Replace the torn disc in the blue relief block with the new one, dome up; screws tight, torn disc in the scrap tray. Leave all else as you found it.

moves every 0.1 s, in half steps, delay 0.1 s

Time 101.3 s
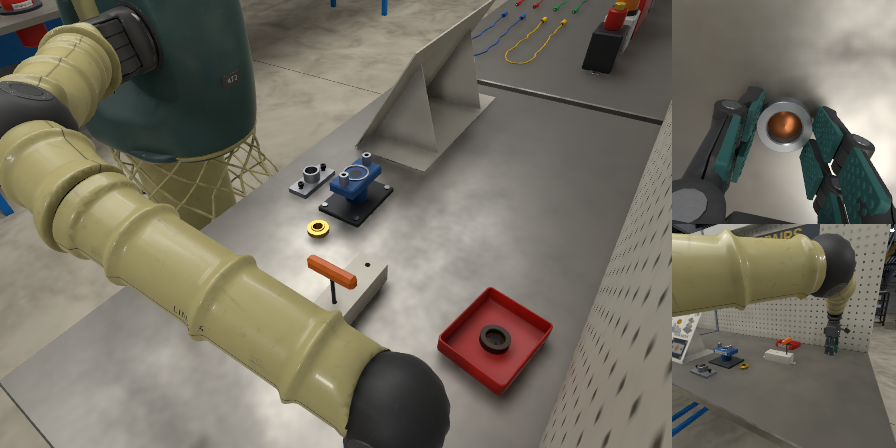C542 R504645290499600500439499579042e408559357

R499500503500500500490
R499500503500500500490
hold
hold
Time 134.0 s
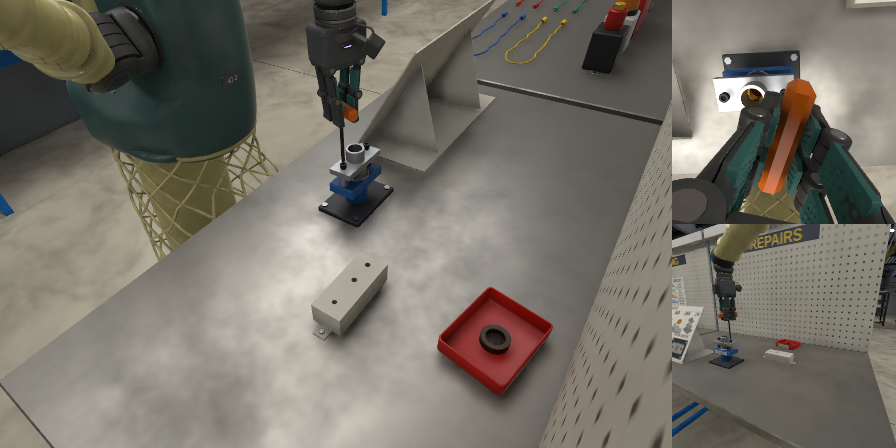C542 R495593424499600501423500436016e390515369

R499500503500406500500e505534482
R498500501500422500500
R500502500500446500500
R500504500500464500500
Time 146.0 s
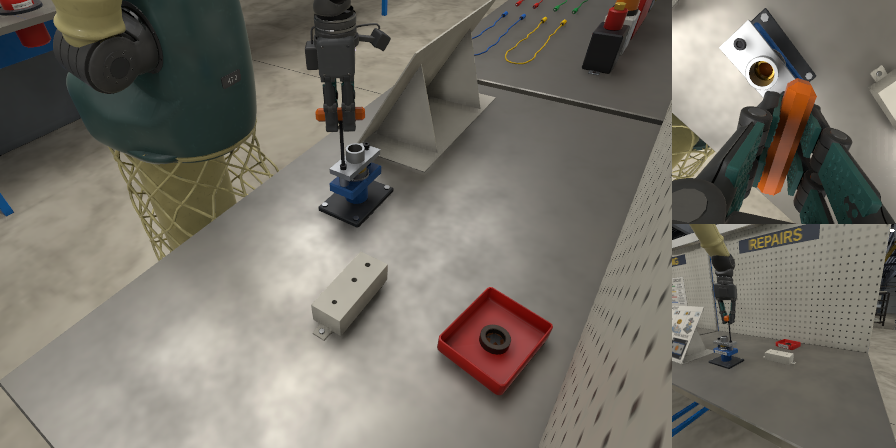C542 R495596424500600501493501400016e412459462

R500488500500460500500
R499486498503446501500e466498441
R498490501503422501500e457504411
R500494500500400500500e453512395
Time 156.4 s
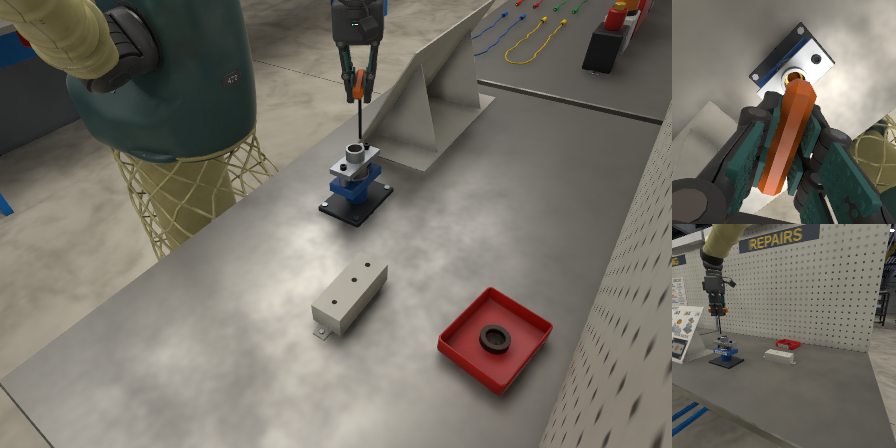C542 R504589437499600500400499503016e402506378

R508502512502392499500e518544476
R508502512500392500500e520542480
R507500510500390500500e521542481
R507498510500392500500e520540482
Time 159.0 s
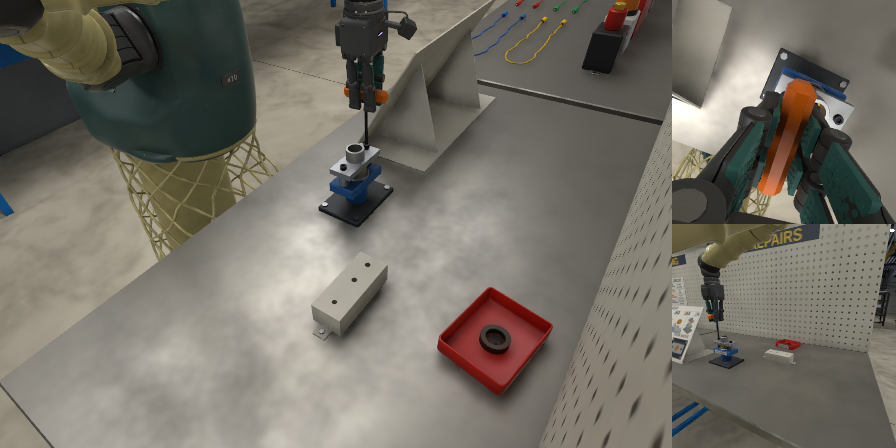C542 R507596441500600500444500417016e410522371

R501506502502610503500
R501506502501612502500e496460524
R501506502501612502500
R501506502501612502500e495456529
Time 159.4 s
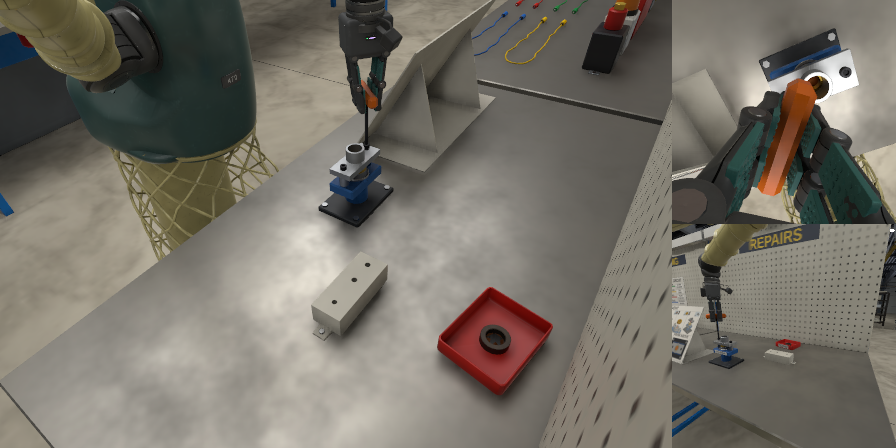C542 R507596441499600501401499485016e409513376

R501506502500612500500
R501506502500612500500e494452535
R501506502500612500500
R503506501500610500500e497448543
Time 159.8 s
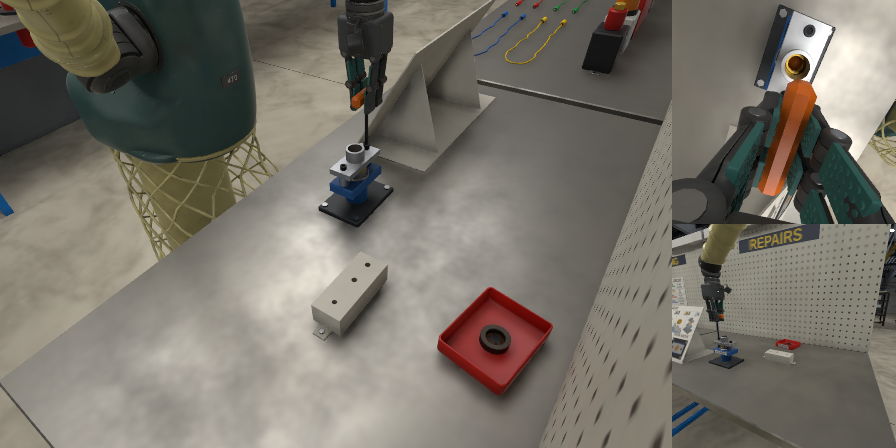C542 R507596440499600501422499563016e407502383

R502506499500612500500
R500506500499612498500e499444553
R500506500499612498500
R500506500500612500500e503442567
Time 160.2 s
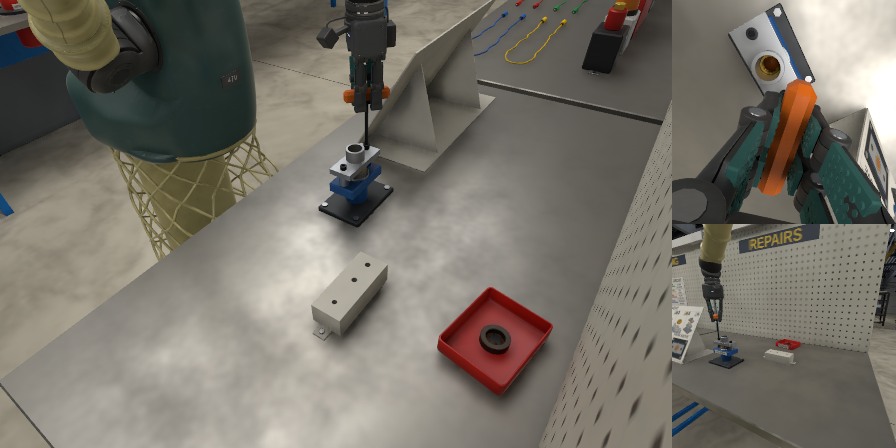C542 R507596440500600501494499600016e406491393

R500506500498612501500
R499506498498612501500e508442583
R497506499498612501500
R497506499498612501500e515448593
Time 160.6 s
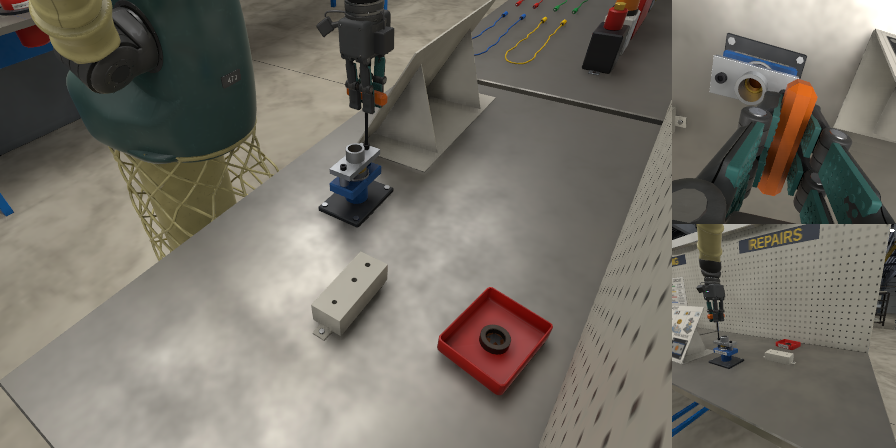C542 R507596440500600501570499571016e406478408

R498506501499612503500
R498506501499612503500e521456603
R498504501499612503500
R498504501497612502500e527466611
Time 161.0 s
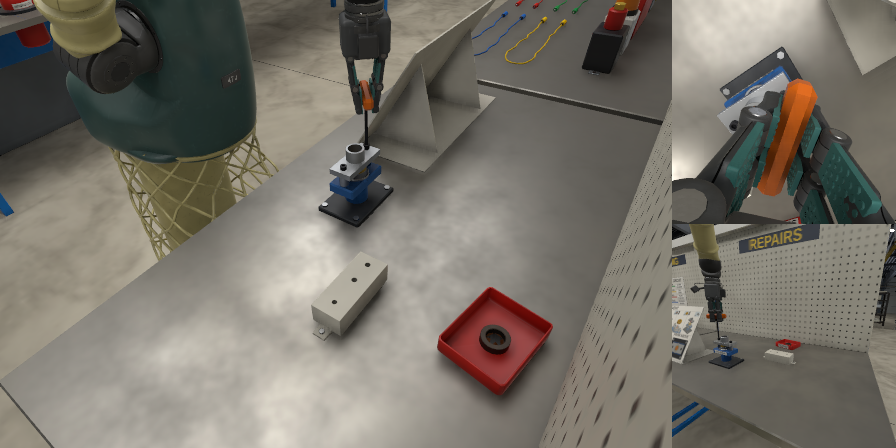C542 R507596440500600501600500496016e409468428

R499504503497612502500
R499504503497612502500
R499504503497612502500e535484616
R499504503498610504500
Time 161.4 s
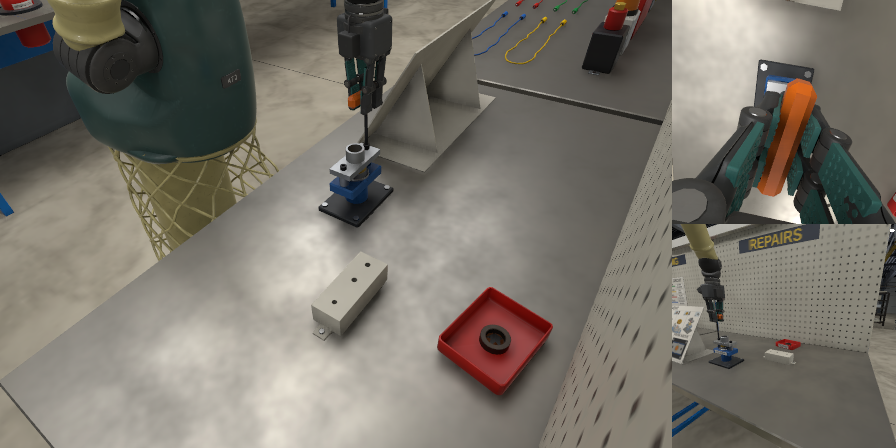C542 R507596440500600501564501423016e413462451

R499504503499608503500
R498504501499588503500e531504592
R499504503497558502500
R499500503498518501500
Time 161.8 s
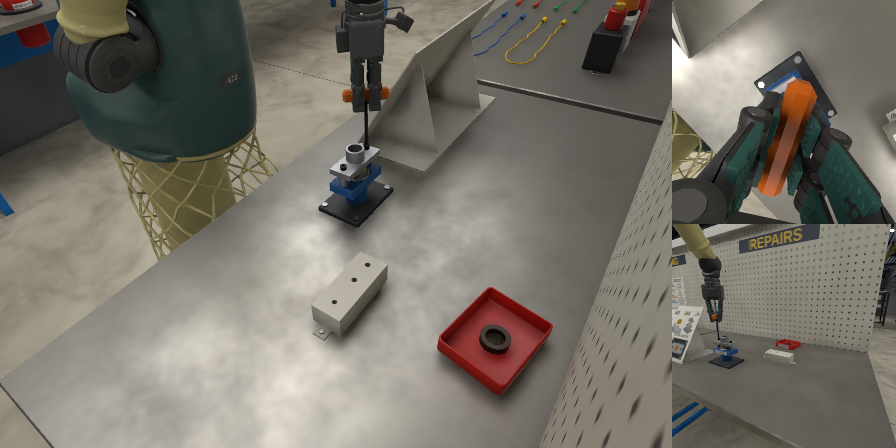C542 R507596440500600501499501400016e419461472

R500494500500482500500
R500488500501460502500e482494457
R500484500503448501500e474494441
R500490500502424499500e472498423
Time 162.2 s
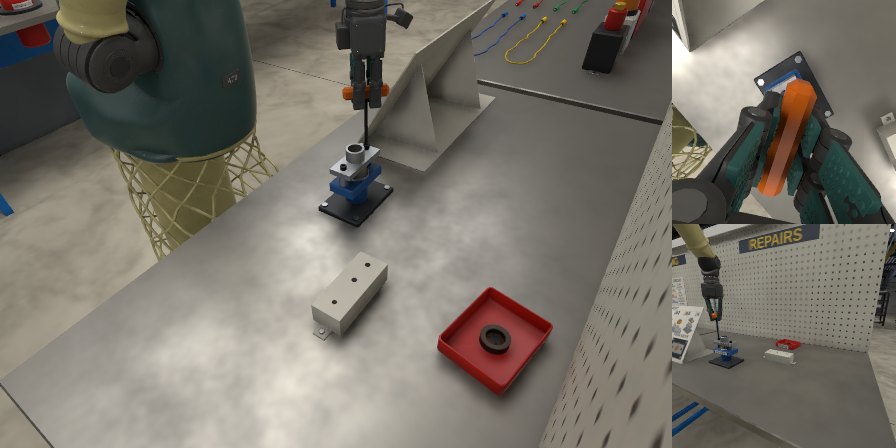C542 R507594441499600500514500401016e418460471

R498496501500400500500e469504401
R499498498500388500500
R499500498500386500500e473518384
R500500500500386500500
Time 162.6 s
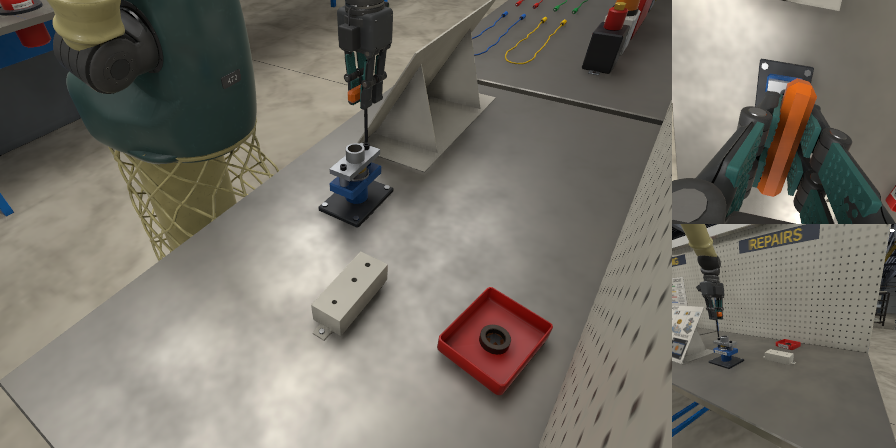C542 R507593440499600500578501438016e412461452

R500500500500386500500e478532388
R500500500503388501500
R500500500503386501500e484546391
R502500499500386500500e489550398
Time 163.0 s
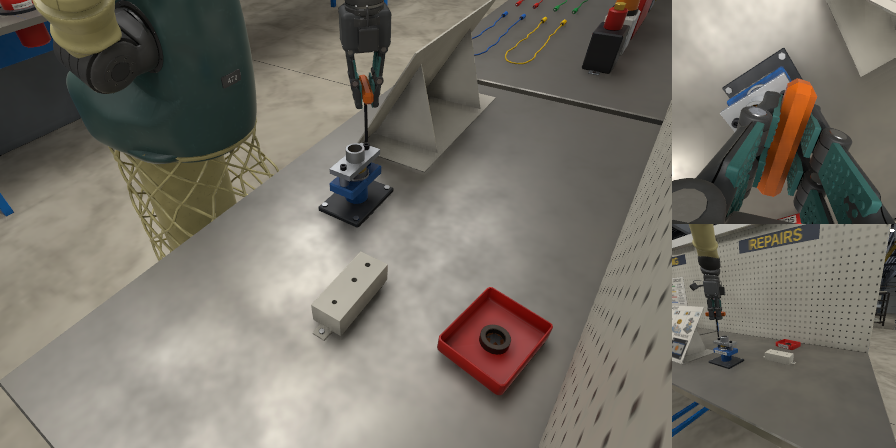C542 R506593440499600501598501519016e407468428

R502500499500386500500
R500500500500386500500e493556412
R500500500500386500500
R500500500500388500500e499560425
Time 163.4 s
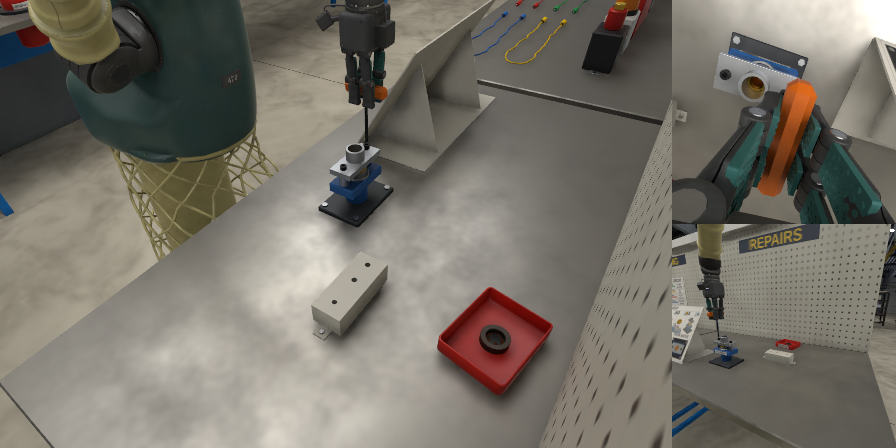C542 R506593440499600500549500587016e405479407

R501500502500386500500
R501500502500386500500e504562436
R501500502501386502500
R501502502501388502500e507558448
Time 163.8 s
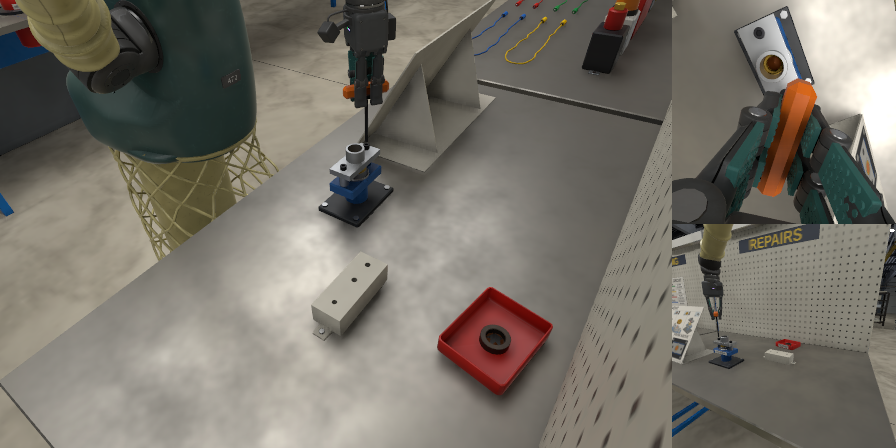C542 R507593440499600500466499594016e405492391

R501500502500388500500
R501500502500390500500e506554458
R499500503500392500500
R501502502502392499500e509550466
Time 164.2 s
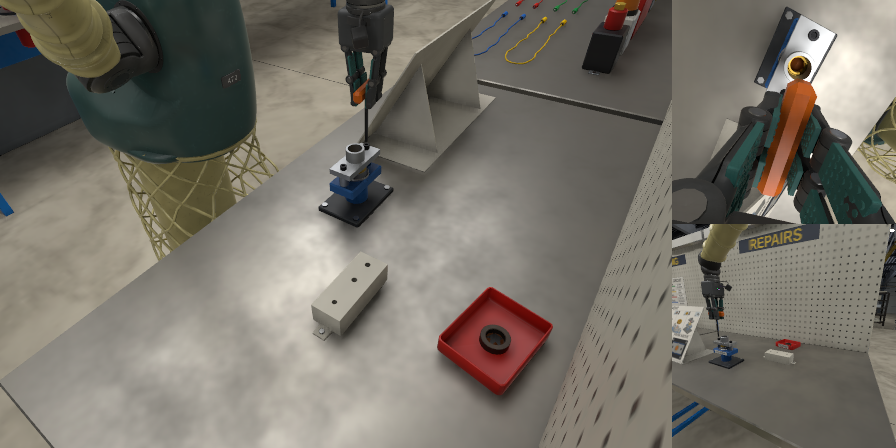C542 R507593440499600500407499537016e407504381

R501500502502390499500e508550468
R501500502500392500500e509548473
R499500503500390500500
R499500503500390500500e509544477
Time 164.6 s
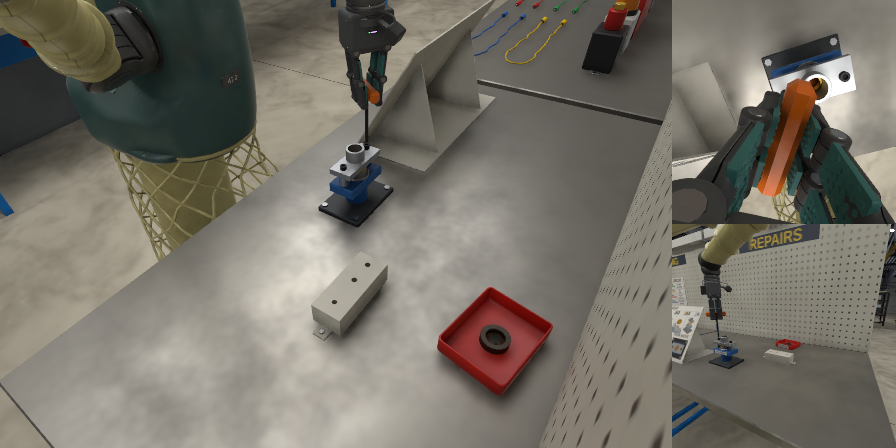C542 R507594441499600501409499458016e409515375

R498500501500390500500
R498500501500400500500e510540482
R499500503500416500500
R501502502500434500500
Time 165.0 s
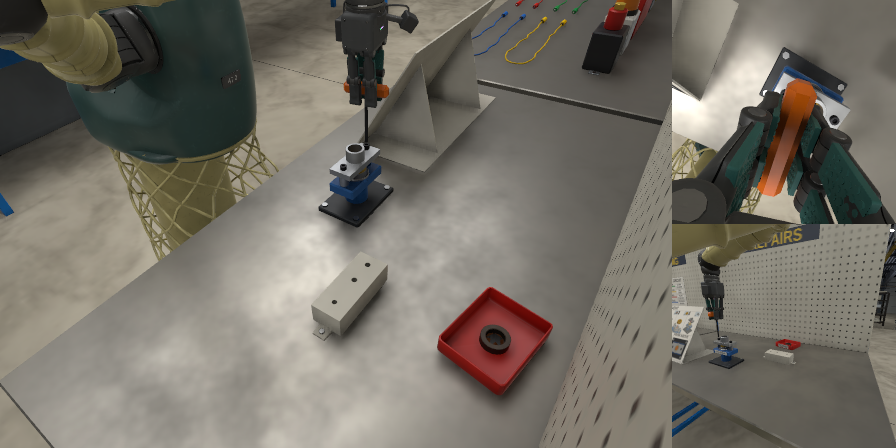C542 R507594441499600501465500406016e410523370

R501502502500454500500e505518492
R500504500500474500500
R500506500500488500500
R500508500
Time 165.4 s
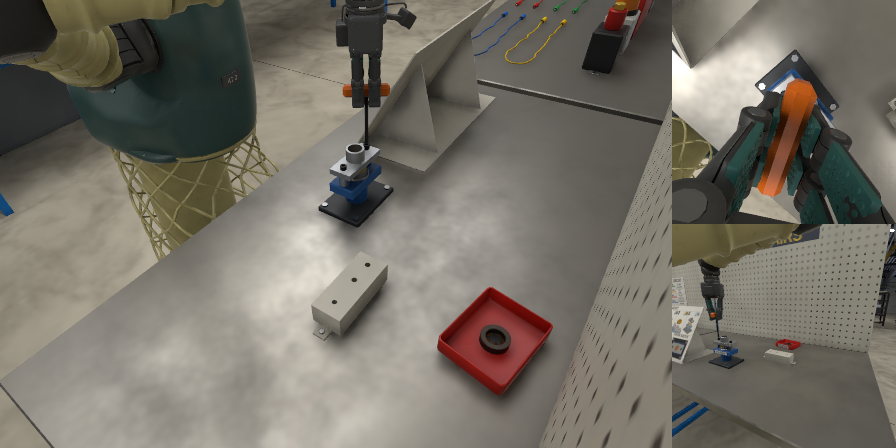C542 R507595441499600501495501400016e411527368

R499512503
R498512501
hold
R500504500
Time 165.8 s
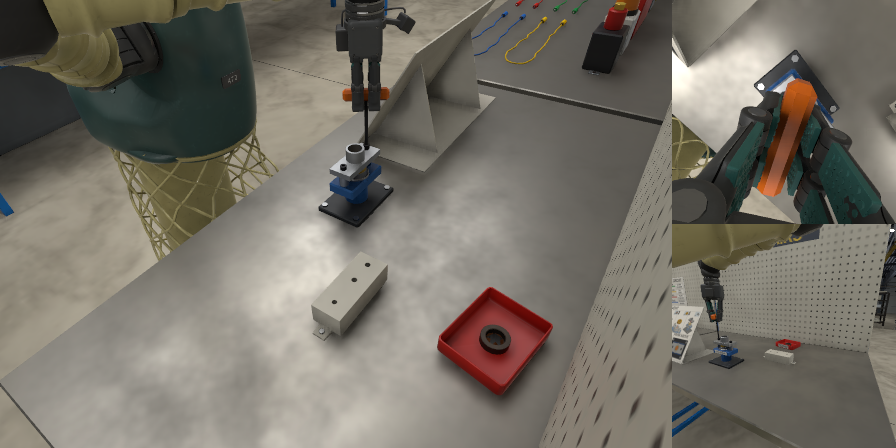C542 R507596441499600500496500400016e411528368

R501504502
hold
R501504502500514500500
R500504500500544500500e498492504
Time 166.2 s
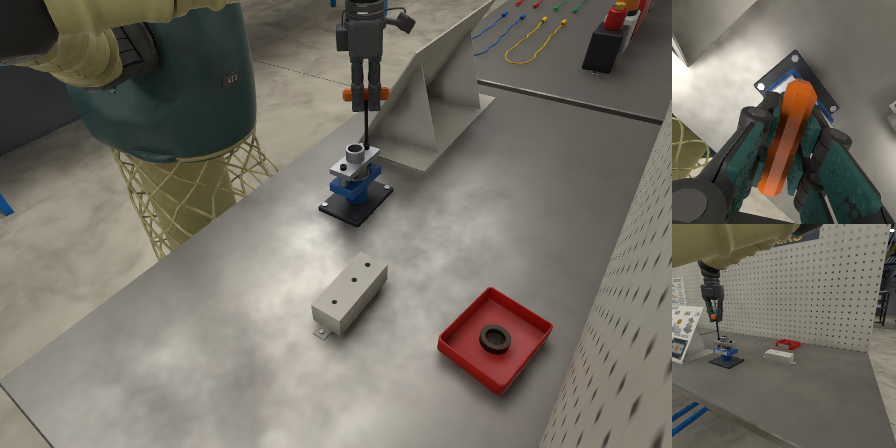C542 R507596441499600500494500400016e412528368

R500504500500572500500
R500506500500590500500e496472512
R499506503500602500500
R499506503501608502500e496462519
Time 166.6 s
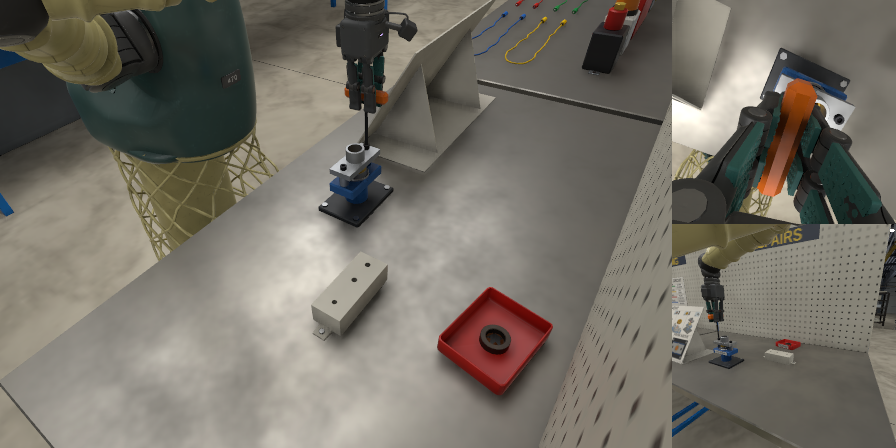C542 R507596441499600501442500418016e410524370

R501506502502612503500
R501506502502612503500e498462523
R501506502501612502500
R501506502500612500500e496458527
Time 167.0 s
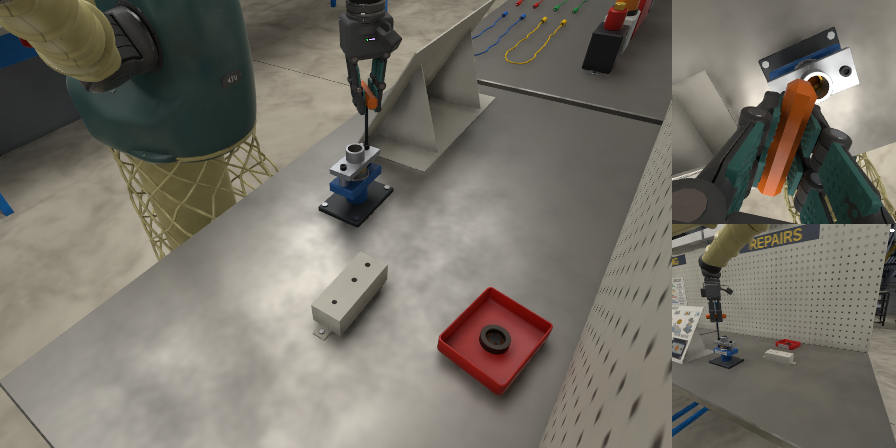C542 R507596441499600501401499487016e409515374

R501506502500610500500
R501506502500610500500e495454532
R501506502500612500500
R501506502500612500500e497450540
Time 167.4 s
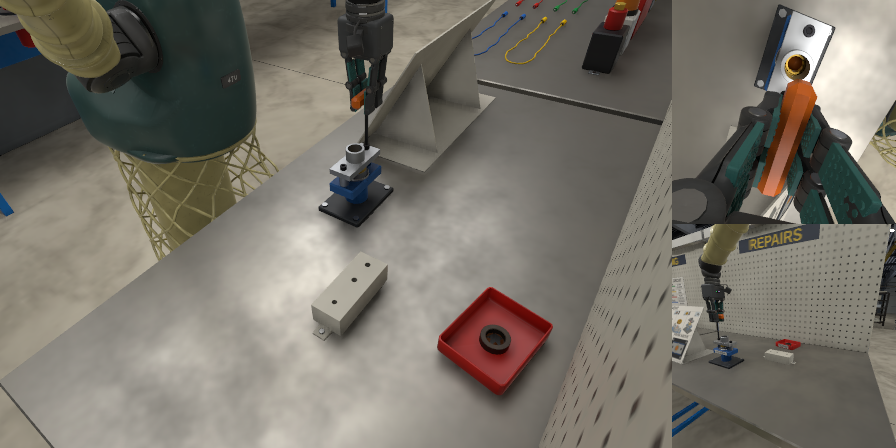C542 R507596440499600501423499564016e408505381

R503506501500610500500
R502504499500612500500e498446549
R502504499499612498500
R500504500499610498500e501442564
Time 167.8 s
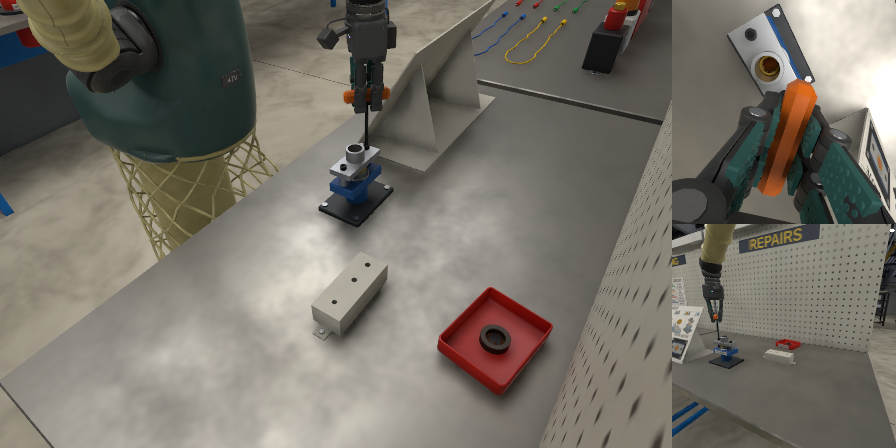C542 R507596440499600501496499600016e407493390

R500506500497610499500
R500504500498612501500e507442577
R499504498498612501500
R497504499498612501500e512446588
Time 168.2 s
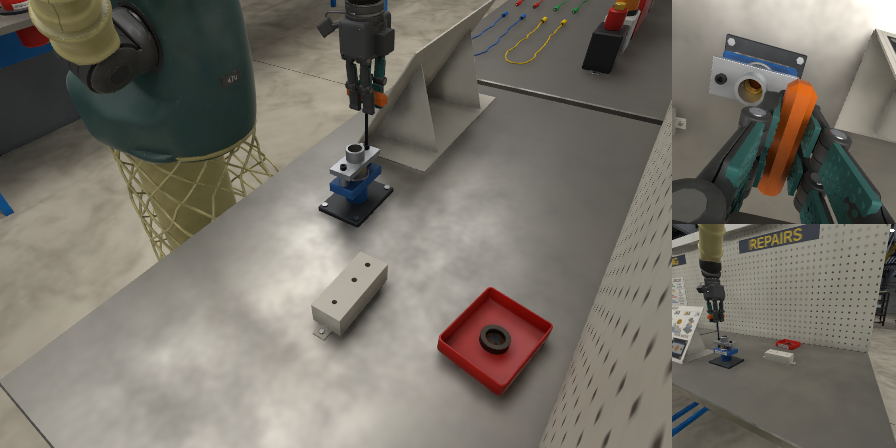C542 R507596440500600501571500571016e407481405

R498504501498612501500
R498504501498612501500e518450601
R498504501498612501500
R498504501497610502500e525462608
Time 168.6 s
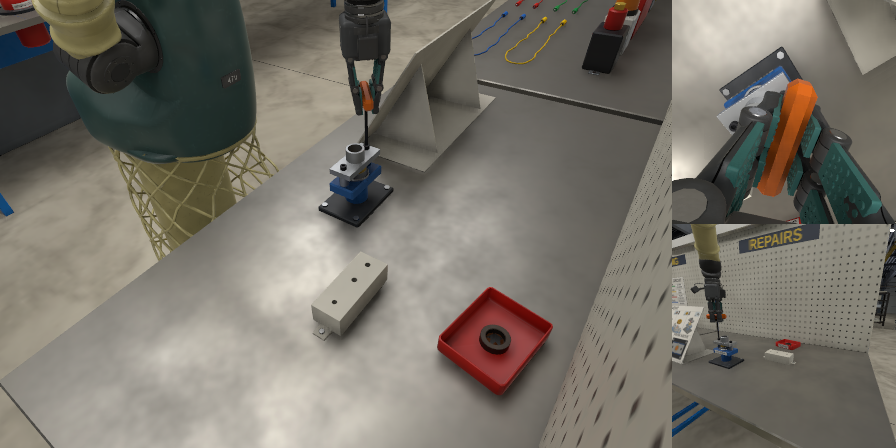C542 R507596440500600501600500495016e408470423

R499504503498610504500
R499504503499610503500e531474614
R499504503498610501500e531480614
R498504504497612502500
